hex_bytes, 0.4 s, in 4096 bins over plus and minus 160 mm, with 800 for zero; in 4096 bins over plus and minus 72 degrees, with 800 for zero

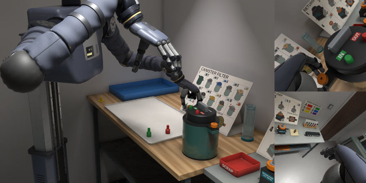R 48 216 865, 0 100 0, 95 0 -31, 96, tips 15 -12 123, 21 106 124, 4 106 125, -13 107 122, -28 104 102. L 245 542 1446, 0 100 -1, -100 0 1, 32, tips 15 -23 124, 24 -71 126, 6 -70 125, -10 -40 63, -22 -40 57. Base. Camera 1578, 0 31 95, 100 1 0

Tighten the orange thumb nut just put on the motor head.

80080080080080080000080080080080080080080080080080080080080080080080180A7F68017FD42DD157FF7818008018438008008818008017FF82B80A80D818800800800
